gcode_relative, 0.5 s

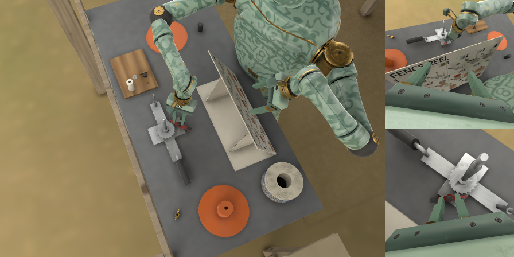R 560 -67 61, 32 15 -94, 42 -91 0, 25. L 386 138 308, 34 -52 -78, -83 -56 1, 88. Base. Camera 897 310 1276, -27 -24 -93, -70 71 2

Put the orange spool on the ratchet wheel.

T1 G91 G1 X0.2 Y-41.1 Z80.8 A-0.1 B-0.8 C0.5 S25.5
T2 G91 G1 X100.1 Y34.4 Z-1.2 A4.6 B2.9 C16.3 S73.0
